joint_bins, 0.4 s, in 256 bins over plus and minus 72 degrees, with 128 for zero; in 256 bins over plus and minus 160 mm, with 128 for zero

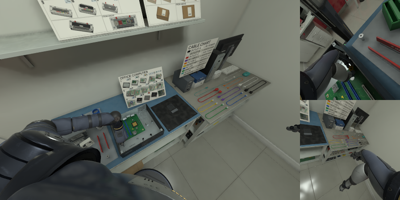R joints 82 102 -73 129 -101 64 -149, 410 -410 434, 0 0 -100, 100 0 0, 96, tips 15 -12 123, 21 106 124, 4 106 125, -13 107 122, -28 104 102. L joints 10 58 -50 100 73 -73 -114, 284 319 41, 16 13 -98, 77 60 21, 13, tips 15 -32 124, 24 -60 125, 6 -60 124, -10 -42 57, -22 -41 52. Torso joints 881. Base. Camera 123 28 789, 60 24 -76, 37 -93 0

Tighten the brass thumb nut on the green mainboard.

128 128 128 128 128 128 128 255 128 128 128 128 128 128 128 128 128 128 128 128 128 128 128 111 134 142 130 135 157 179 58 129 133 128 129 123 128 128 124 128 128 128 128 128 128 128 128 128 128 128
